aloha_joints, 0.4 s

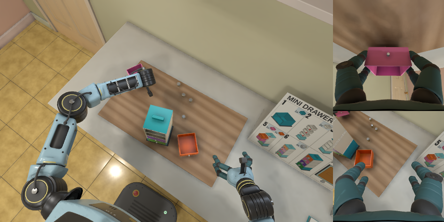R joints 14 70 -8 133 74 -65 98, 472 -219 1038, 55 41 -73, 60 -80 1, 97, tips 18 -57 131, 19 56 131, -19 56 131, -19 -57 131. L joints 88 30 -106 61 64 -75 8, 651 324 906, 28 45 -85, -85 53 0, 78, tips 19 47 131, 19 -48 132, -19 -48 131, -19 47 131. Torso joints 708. Base. Camera 250 -73 1855, 31 19 -93, 51 -86 0
[1.527, 0.527, -1.853, 1.069, 1.109, -1.315, 0.136, 0.70, 0.019, 0.047, 0.131, 0.019, -0.048, 0.132, -0.019, -0.048, 0.131, -0.019, 0.047, 0.131, 0.252, 1.227, -0.139, 2.314, 1.288, -1.137, 1.719, 0.87, 0.018, -0.057, 0.131, 0.019, 0.056, 0.131, -0.019, 0.056, 0.131, -0.019, -0.057, 0.131, 0.708, 0.000, 0.000, 0.000]

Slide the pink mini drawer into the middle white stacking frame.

[1.589, 0.644, -1.891, 1.313, 1.111, -1.326, 0.204, 0.57, 0.019, 0.031, 0.131, 0.019, -0.023, 0.130, -0.019, -0.023, 0.130, -0.019, 0.023, 0.130, 0.254, 1.226, -0.141, 2.313, 1.288, -1.139, 1.719, 0.87, 0.018, -0.057, 0.131, 0.019, 0.056, 0.131, -0.019, 0.056, 0.131, -0.019, -0.057, 0.131, 0.707, 0.000, 0.000, 0.000]
